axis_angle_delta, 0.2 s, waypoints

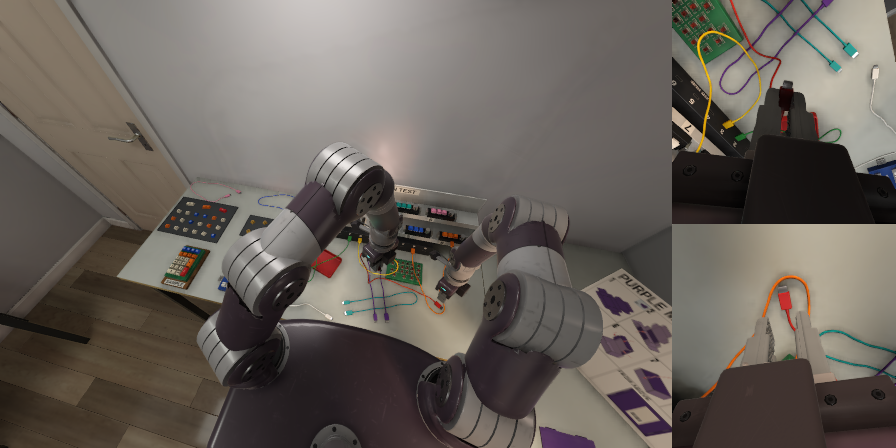R 381 -277 90, -8 -11 -99, -79 62 0, 23. L 384 -30 204, -2 -3 -100, -76 65 -1, 11. Base. Camera 14 14 905, 57 13 -81, 22 -97 0

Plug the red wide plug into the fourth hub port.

right position: 0.0 0.0 -0.1
left position: 0.0 0.0 0.0; gripper: 0.0
base: 0.0 0.0 0.0
